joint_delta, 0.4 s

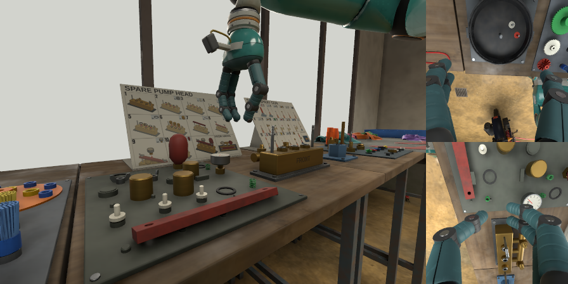R joints 110 97 -54 120 109 -99 53, 435 -304 147, 4 0 -100, 100 0 4, 27, tips 0 -22 146, 12 22 147, -12 22 147. L joints 64 129 -28 101 -56 91 -80, 400 484 192, 0 0 -100, 0 -100 0, 126, tips 0 75 145, 12 -74 147, -12 -74 147. Torso joints 308. Base. Head -34 6. Camera 162 -52 127, 82 -56 -10, -57 -82 0

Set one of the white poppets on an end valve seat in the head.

R550286490545475484752499t500500500i500500500m500500500 L501500499500501499499500 B500500500
